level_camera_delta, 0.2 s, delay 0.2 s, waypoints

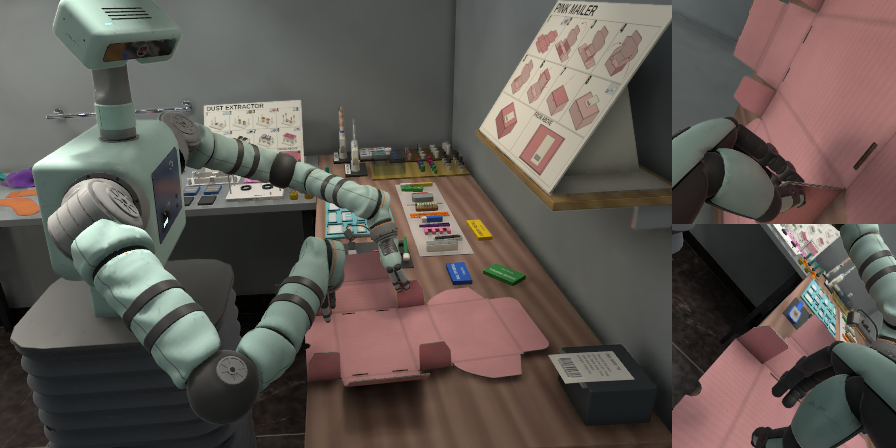R -49 585 923, 5 100 8, 2 -8 100, 29, tips 13 18 104, 18 60 105, 3 60 105. L 111 631 1081, 29 96 2, -14 2 99, 0, tips 11 -33 104, 17 -42 104, 1 -43 104. Base. Camera 688, -2 40 92, 100 6 0

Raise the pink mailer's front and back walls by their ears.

R476498613494499473499t500500500i500501500m500499500 L500501500500500500500t506467481i499519489m503510494 B500500500
